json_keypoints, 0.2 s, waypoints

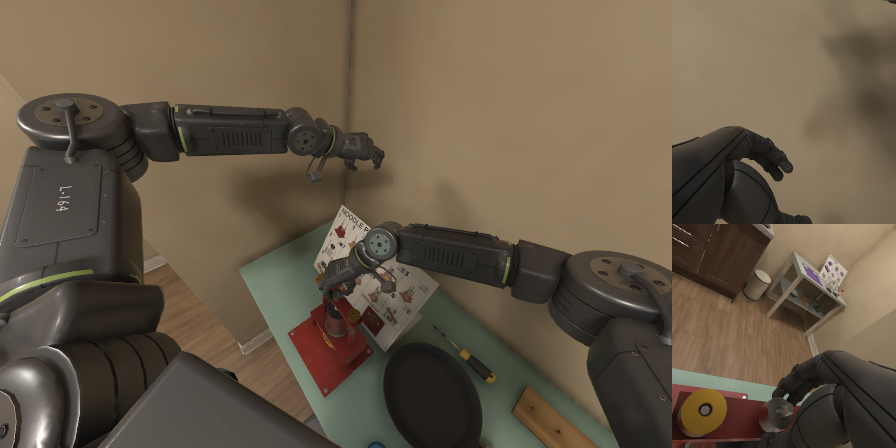R 382 142 290, 1 -1 -100, -48 88 -1, 28, tips 12 19 105, 20 60 106, 4 59 105, -8 35 49, -18 34 45. L 622 177 507, 62 -2 -79, -33 90 -27, 41, tips 12 -13 105, 20 -66 106, 5 -66 105, -8 -34 55, -18 -33 50. Base. Camera 130 35 800, 65 29 -70, 41 -91 0
{"right": {"points": [381.0, 143.5, 409.9, 393.6, 121.1, 290.3, 370.8, 163.1, 289.6], "thumb": [11.6, 19.1, 104.9], "index": [20.5, 59.7, 105.7], "middle": [4.5, 59.4, 105.4], "ring": [-8.0, 35.5, 49.2], "little": [-18.4, 34.1, 44.6]}, "left": {"points": [548.5, 179.3, 601.7, 612.5, 204.8, 498.8, 632.3, 149.8, 515.5], "thumb": [12.4, -12.6, 104.8], "index": [19.5, -65.7, 105.5], "middle": [5.5, -66.3, 105.4], "ring": [-8.4, -33.6, 55.3], "little": [-18.1, -32.5, 50.1]}, "base": [0.0, 0.0, 0.000]}

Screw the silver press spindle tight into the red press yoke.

{"right": {"points": [380.1, 142.5, 411.0, 398.4, 127.8, 291.0, 362.1, 158.9, 291.1], "thumb": [11.6, 19.3, 105.0], "index": [20.4, 58.9, 105.7], "ring": [-8.0, 35.4, 51.6], "little": [-18.2, 34.1, 44.9]}, "left": {"points": [548.4, 180.2, 601.5, 612.5, 205.6, 498.7, 632.2, 150.8, 515.3], "thumb": [12.2, -13.0, 104.7], "index": [19.5, -65.8, 105.5], "middle": [5.4, -66.5, 105.3], "ring": [-8.4, -33.6, 55.6], "little": [-17.9, -33.0, 49.9]}, "base": [0.0, -0.1, 0.000]}
